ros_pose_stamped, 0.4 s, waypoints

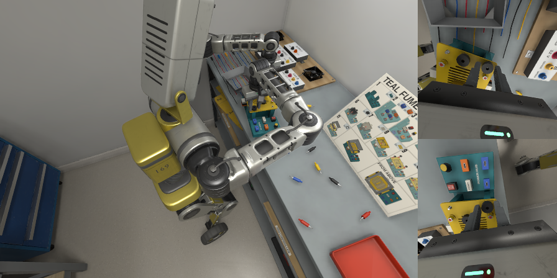R 406 53 954, 0 0 -100, -96 26 0, 30. L 548 158 955, 0 0 -100, 96 -27 0, 31. Base. Camera -21 -414 1640, 20 52 -83, 86 -49 -10
right_pose: {position: {x: 0.4058, y: 0.0528, z: 0.9544}, orientation: {x: -0.607, y: 0.795, z: 0.000, w: 0.002}}
right_gripper: {position: 0.0298}
left_pose: {position: {x: 0.5479, y: 0.1585, z: 0.9547}, orientation: {x: 0.795, y: 0.606, z: 0.001, w: 0.000}}
left_gripper: {position: 0.0305}
base: {forward: 0.0000, left: 0.0000, turn_left: 0.000}

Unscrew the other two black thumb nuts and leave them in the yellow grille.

right_pose: {position: {x: 0.4058, y: 0.0531, z: 0.9546}, orientation: {x: -0.317, y: 0.948, z: -0.001, w: 0.002}}
right_gripper: {position: 0.0000}
left_pose: {position: {x: 0.5480, y: 0.1586, z: 0.9551}, orientation: {x: 0.949, y: 0.316, z: 0.001, w: 0.000}}
left_gripper: {position: 0.0000}
base: {forward: -0.0002, left: 0.0000, turn_left: 0.000}
